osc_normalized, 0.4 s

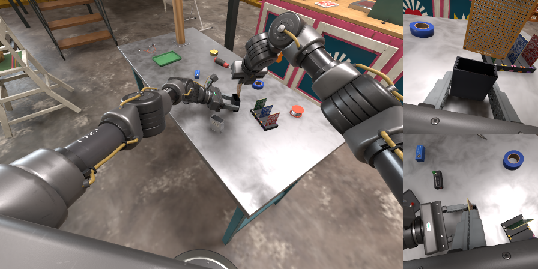R 754 -11 154, 55 16 -82, 28 -96 0, 1. L 764 3 29, 31 -88 -37, -94 -33 0, 54. Camera 125 16 564, 62 13 -77, 20 -98 0

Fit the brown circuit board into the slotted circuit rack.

[-0.078, -0.150, 0.063, 0.005, -0.004, -0.422, 1.00, 0.000, 0.000, 0.000, 0.000, 0.000, 0.000, 0.19]
